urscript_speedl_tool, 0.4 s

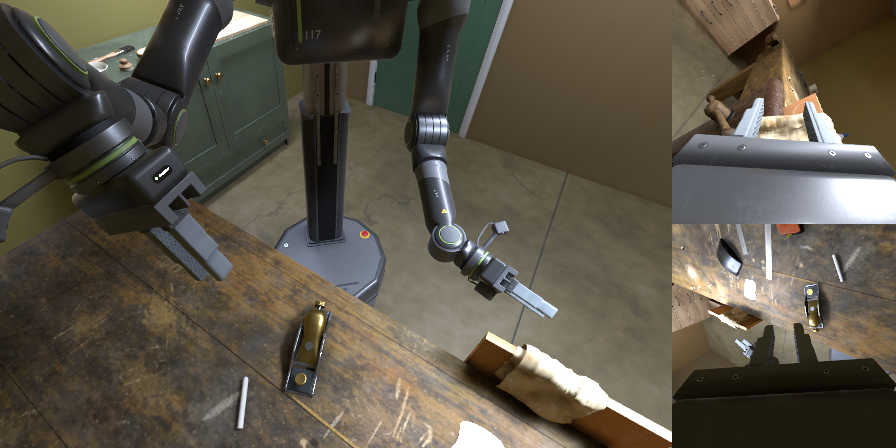R -126 289 200, 47 87 -18, -81 50 31, 24. L 391 551 297, 73 7 -68, -35 -82 -46, 50. Camera 618, 2 74 67, 100 -2 0

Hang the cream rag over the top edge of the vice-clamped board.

speedl(in_tool([0.000, 0.000, 0.000, 0.00, 0.00, 0.00]), a=5) # right
rq_move(199) # right
speedl(in_tool([0.100, -0.072, -0.055, -0.14, -0.21, 0.02]), a=5) # left
rq_move(138) # left
